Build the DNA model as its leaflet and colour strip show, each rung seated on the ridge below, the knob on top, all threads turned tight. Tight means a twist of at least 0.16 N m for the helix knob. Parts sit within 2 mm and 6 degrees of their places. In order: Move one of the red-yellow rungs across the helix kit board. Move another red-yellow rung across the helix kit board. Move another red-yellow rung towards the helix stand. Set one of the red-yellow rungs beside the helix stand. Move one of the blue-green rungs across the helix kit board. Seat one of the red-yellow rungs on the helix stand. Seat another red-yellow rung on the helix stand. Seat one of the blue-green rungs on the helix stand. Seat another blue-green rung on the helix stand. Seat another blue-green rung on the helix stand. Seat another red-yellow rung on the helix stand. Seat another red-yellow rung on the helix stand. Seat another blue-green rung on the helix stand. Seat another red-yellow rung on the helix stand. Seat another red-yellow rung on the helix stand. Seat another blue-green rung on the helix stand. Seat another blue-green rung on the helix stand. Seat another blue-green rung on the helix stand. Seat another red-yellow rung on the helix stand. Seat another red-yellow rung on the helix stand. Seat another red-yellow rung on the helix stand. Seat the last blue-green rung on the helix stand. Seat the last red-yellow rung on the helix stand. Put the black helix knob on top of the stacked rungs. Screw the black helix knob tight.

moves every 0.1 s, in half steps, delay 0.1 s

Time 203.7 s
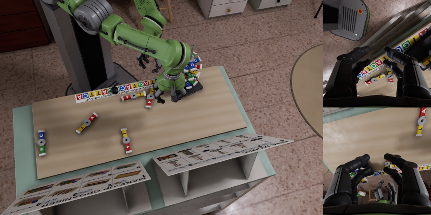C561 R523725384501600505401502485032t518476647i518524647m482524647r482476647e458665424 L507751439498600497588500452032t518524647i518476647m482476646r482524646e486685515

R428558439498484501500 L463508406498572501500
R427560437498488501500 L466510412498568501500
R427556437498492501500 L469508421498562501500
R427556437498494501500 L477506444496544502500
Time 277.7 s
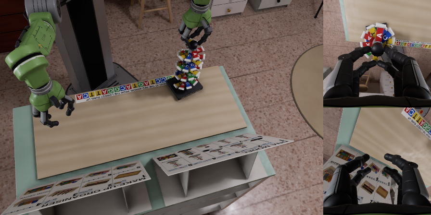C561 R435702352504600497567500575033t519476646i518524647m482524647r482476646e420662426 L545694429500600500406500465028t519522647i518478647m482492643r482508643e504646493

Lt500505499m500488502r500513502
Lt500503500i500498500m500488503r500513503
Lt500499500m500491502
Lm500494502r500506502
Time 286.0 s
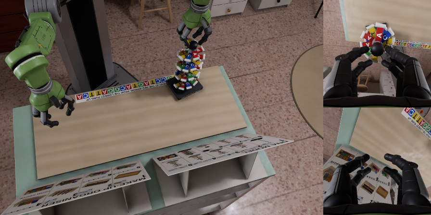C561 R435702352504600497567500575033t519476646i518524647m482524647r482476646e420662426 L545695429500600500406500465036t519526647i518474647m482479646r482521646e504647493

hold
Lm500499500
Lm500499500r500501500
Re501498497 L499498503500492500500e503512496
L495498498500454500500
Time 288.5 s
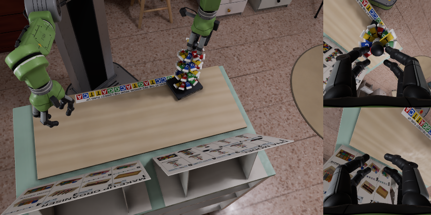C561 R435702352504600497567500575033t519476646i518524647m482524647r482476646e420661427 L551695424500600500536500593034t519525647i518475646m482475646r482525646e510653485

L500498521500384500500e495502512
L497500520500384500500e493502513
L494498519500386500500e493502513
L489500517500386500500e492502511
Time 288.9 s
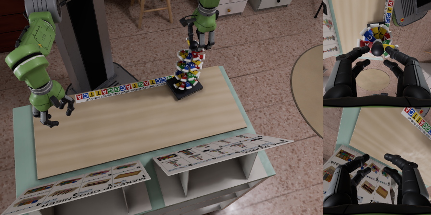C561 R435702352504600497567500575033t519476646i518524647m482524647r482476646e420662427 L551694427500600500455500589034t519525647i518475646m482475646r482525646e509654488

L485498515500384500500e491508509
L483498511500386500500
L484500509500394500500t499497500i500502500m500502500r500498500
L489500506500432500500t499495500i500505500m500505500r500495500
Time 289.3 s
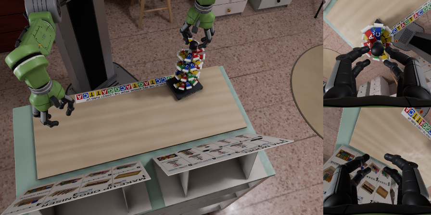C561 R435702352504600497567500575033t519476646i518524647m482524647r482476646e420662426 L548694429500600500404500527034t519525647i518475646m482475646r482525646e507656490

L496500505500472500500t500495500
Lt500495500i500505500m500505500r500496500
Lt500499500i500501500m500505500r500495500
Lt500495498i500506498m500505498r500495498
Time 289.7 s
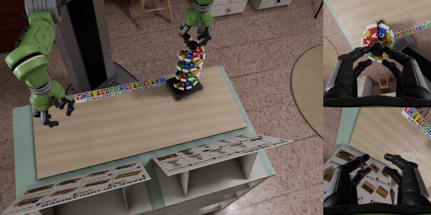C561 R435702352504600497567500575033t519476646i518524647m482524647r482476646e420662426 L547695430500600500400500506027t518521647i518478647m482480646r482520646e506658490

Lt500488495i500516494m500513495r500486495
Lt500482492i500525489m500521490r500479490
L501498502500508500500t500481492i500526489m500520491r500480491
L507496501500548500500t500481493i500527489
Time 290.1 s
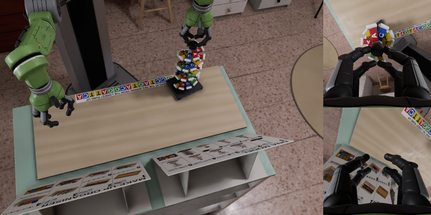C561 R435702352504600497567500575033t519476646i518524647m482524647r482476646e420662426 L547695430500600500400500507023t518520646i518480646m482494641r482506641e506658490

L513496500500590500500t500481493m500511495r500489495
L516496496498610501500
L514496492498614501500
Re501502497 L510496490500614500500e507468492
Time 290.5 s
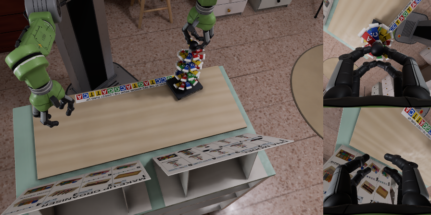C561 R435702352504600497567500575033t519476646i518524647m482524647r482476646e420662427 L549695429500600500424500565022t518519646i518481646m482494641r482506641e507655490

L508496486499614498500
L506496485497616499500
L501496486498616501500
L497496486500614500500
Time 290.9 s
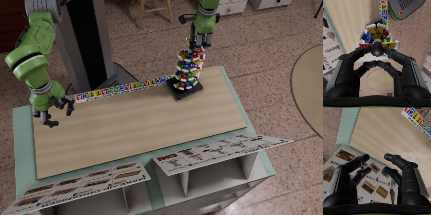C561 R435702352504600497567500575033t519476646i518524647m482524647r482476646e420662426 L551695425500600500497500600022t519519647i518481646m482494641r482506641e509650488

L494496485500614500500
L491496487498616501500e500496491
L488496491498616501500e500504491
L485496494500614500500e497502495
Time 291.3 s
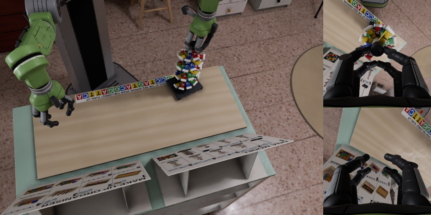C561 R435702352504600497566500575033t519476646i518524647m482524647r482476646e420662426 L550695422500600500572500569022t519519647i518481646m482494641r482506641e509646486

L484496495500614500500e495498496
L482496501500614500500e493502499
L481496503500616500500t500482493i500525489m500510496r500490496e492504502
L483496507500616500500e493502504
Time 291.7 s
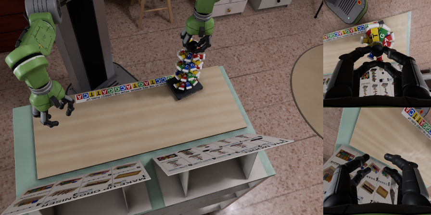C561 R435702352504600497567500575033t519476646i518524647m482524647r482476646e420663426 L546695421500600500600500493022t519519647i518480646m482494641r482506641e507647486

L483496511500614500500e492504507
Re501498497 L485496515500614500500t500483493i500524490m500509496r500491496e493510508
Re501496497 L489496517500616500500t500484494i501522491m500507497r500493497e495512507
Re502496499 L492496518500616500500t500485494i501521491m500506497r500494497e496510509
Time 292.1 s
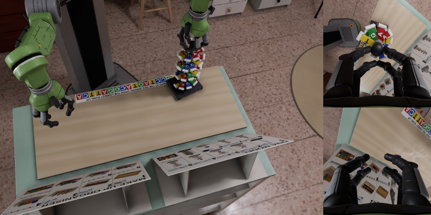C561 R435702352504600497567500575033t519476646i518524647m482524647r482476646e420663426 L543695422500600500562500421023t519519647i518480646m482494642r482506642e505649488

Re502496499 L495496521500616500500t500486495i501520492m500505498r500495498e496508509
Re502496499 L500496521500616500500t499487495i501519493m500504498r500496498e499506510
L502496521500616500500i501519493
L506498519500614500500i501518493m500503498r500497498
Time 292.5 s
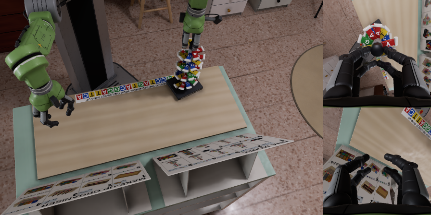C561 R435702352504600497567500575033t519476646i518524647m482524647r482476646e420662427 L542695426500600500483500402023t518519647i518480647m482494642r482506642e504651490

L510498518500614500500t500487495i501518493
L511496517500614500500
L514496513499608498500t500490497i501514495m500503499r500497499
L509498509499570498500t500497499i500505499m500501500r500499500
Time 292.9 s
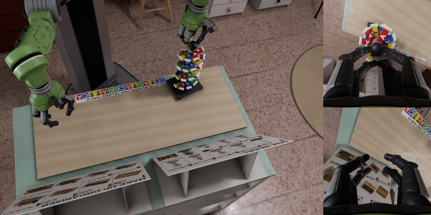C561 R435702352504600497567500575033t519476646i518524647m482524647r482476646e420662427 L544695429499600500416500446023t518519647i518480647m482494642r482506642e504648493

Lt499500500i500499500m500499500r500501500
L500498504500504500500t500501500i500499500m500499500r500501500
L499498503t500501500i500498500m500498500r500502500
Lt500502499i500498499m500497500r500503500
Lt500505499i500495499m500491501r500509501
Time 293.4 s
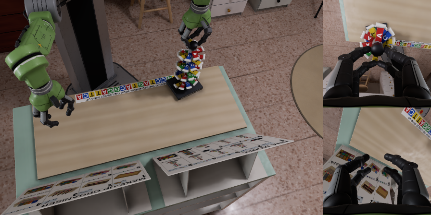C561 R435702352504600497567500575033t519476646i518524647m482524647r482476646e420662427 L545695429500600500406500465028t518522647i518478647m482492642r482508642e504648493

Lm500488503r500512503
Lt500502500i500498500m500488503r500512503
Lm500491503r500509503
Lm500494502r500506502
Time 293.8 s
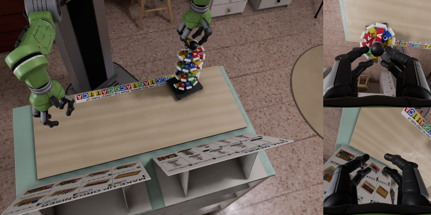C561 R435702352504600497567500575033t519476646i518524647m482524647r482476646e420662427 L545695429500600500406500465036t518526646i518474646m482482645r482518645e504648493

Lm500496501
hold
Lr500501500
Lr500501500
Re501498497 L499498503500494500500e503512496
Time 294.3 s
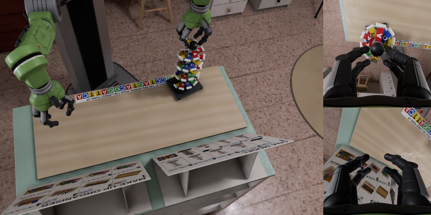C561 R435702352504600497567500575033t519476646i518524647m482524647r482476646e420662427 L545695429500600500406500465035t518526647i518475646m482475646r482524646e504648493

L493498499500456500500
L488500495500414500500
L486498492500394500500
L488500491500390500500
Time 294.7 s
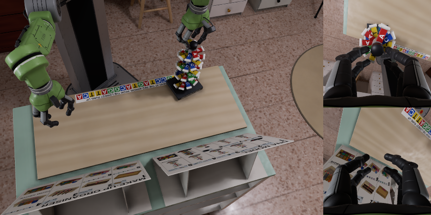C561 R435702352504600497567500575033t519476646i518524647m482524647r482476646e420661427 L544695429500600500422500438035t518526647i518475646m482475646r482525646e504651492

L492500489500390500500
L495500487500390500500
L500498487500390500500e508500485
L502498487500390500500e507488487
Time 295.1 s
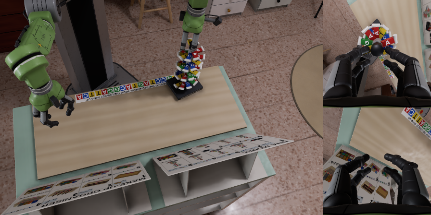C561 R435702352504600497567500575033t519476646i518524647m482524647r482476646e420661427 L542695425500600500490500400035t518526647i518475646m482475646r482525646e505656489

L505498488500390500500e508490486
L508500489500390500500e510498485
L511500492500390500500e508498486
L514498492499390498500e509496488
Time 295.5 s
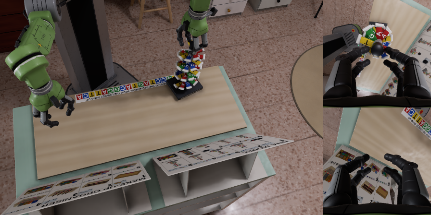C561 R435702352504600497567500575033t519476646i518524647m482524647r482476646e420661427 L543695422500600500565501424035t518526647i518475646m482475646r482525646e506654486

L516496496499390498500e509500491
L513498500500396500500t501497500i500502500m500502500r500497500e510500493
L510498501500434500500t501495500i500504500m500504500r500495500e506498494
L504498503500474500500t500495500i500504500
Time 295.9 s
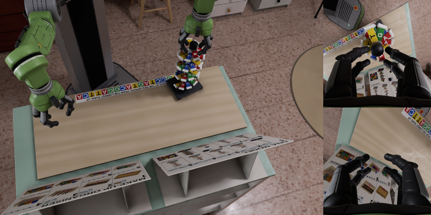C561 R435702352504600497567500575033t519476646i518524647m482524647r482476646e420661427 L546695421500600500598500483035t518525647i518475646m482475646r482525646e508654484

Lt500495500i500504500m500504500r500495500
Lt500499500i500499500m500504500r500495500
L499500503i500499500m500504500r500495500
Lm500504500r500495500
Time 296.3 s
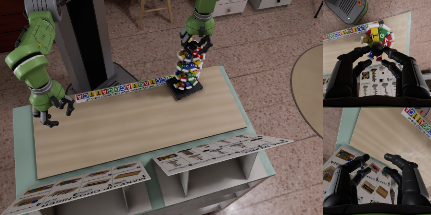C561 R435702352504600497567500575033t519476646i518524647m482524647r482476646e420661427 L547695421500600500600500503028t518521647i518477647m482480646r482519646e508653484

Lm500504500r500495500
Lm500504500r500495500
Lm500504500r500495500
Lm500504500r500495500
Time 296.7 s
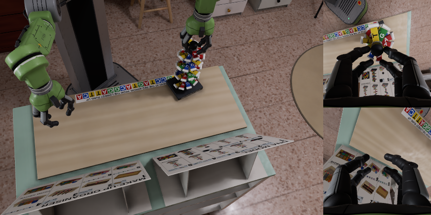C561 R435702352504600497567500575033t519476646i518524647m482524647r482476646e420661427 L547695421500600500600500503029t519521647i518477647m482484646r482513647e508653484

Lm500504500r500495500
Lm500504500r500495500
Lm500505500r500495500
hold
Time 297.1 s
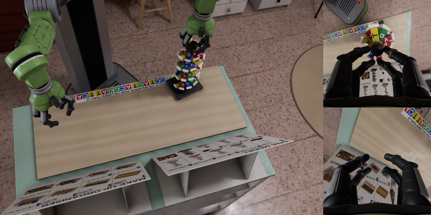C561 R435702352504600497567500575033t519476646i518524647m482524647r482476646e420661427 L547695421500600500600500503029t519521647i518477647m482488646r482508647e508653484

Lm500505500
Lt500498500i500501500m500501500
Lt500492497i500511497m500510495r500489494
Lt500485494i500521492m500519489r500479488
Lt500480492i500526489m500525485r500474484
L497498504498508501500m500524486
